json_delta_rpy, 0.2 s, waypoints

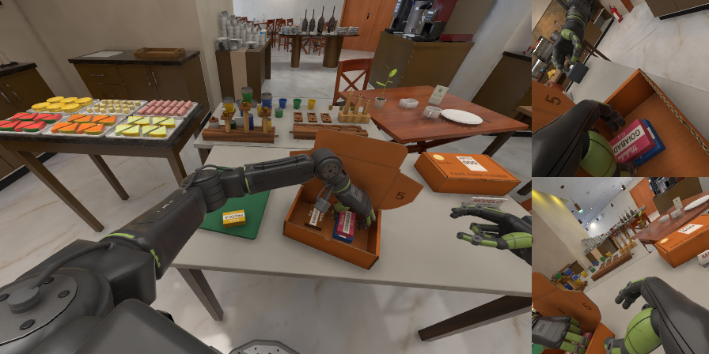R 529 -270 953, 2 95 -31, 100 -2 1, 52, tips 15 13 124, 24 81 125, 6 80 125, -10 40 66, -21 39 59. L 514 -44 853, 16 1 -99, -3 100 0, 56, tips 15 -11 124, 24 -82 126, 6 -82 125, -10 -40 62, -21 -39 58. Base. Head 25 42. Camera 99 33 1340, 67 31 -67, 42 -91 0

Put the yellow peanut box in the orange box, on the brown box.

{"right": {"position": {"x": 0.0, "y": 0.0, "z": 0.1}, "grip": 0.54, "thumb": {"thumb_x": 0.1, "thumb_y": 0.7, "thumb_z": -0.1}, "index": {"index_x": 0.0, "index_y": 0.1, "index_z": 0.0}, "middle": {"middle_x": 0.0, "middle_y": 0.1, "middle_z": 0.0}, "ring": {"ring_x": -0.1, "ring_y": 0.0, "ring_z": -0.2}, "little": {"little_x": 0.3, "little_y": -0.1, "little_z": -0.1}}, "left": {"position": {"x": -0.5, "y": 4.9, "z": 42.8}, "rotation": {"roll": -0.1, "pitch": -0.1, "yaw": 0.0}, "grip": 0.62, "thumb": {"thumb_x": 0.0, "thumb_y": 3.0, "thumb_z": 0.0}, "index": {"index_x": 0.0, "index_y": -3.0, "index_z": 0.0}, "middle": {"middle_x": 0.0, "middle_y": -4.0, "middle_z": 0.0}, "ring": {"ring_x": 0.0, "ring_y": -0.3, "ring_z": 1.3}, "little": {"little_x": 0.5, "little_y": 0.0, "little_z": 1.2}}, "base": {"forward": -0.1, "left": -0.2, "turn_left": 0.0}, "head": {"pan": -0.1, "tilt": 0.0}}
